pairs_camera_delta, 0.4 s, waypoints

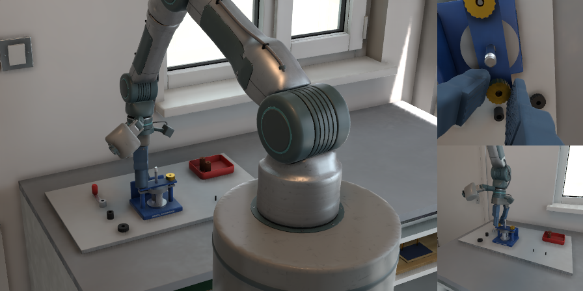R -196 93 1831, 0 96 30, 4 30 -95, 22. Base. Camera 977, 1 -90 -43

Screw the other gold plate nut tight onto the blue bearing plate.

position x=-5 y=+0 z=+1 rotation rx=-0.2 ry=+21.7 rz=+10.2 grip=-9 | base forward=+0 left=+0 turn_left=+0.0
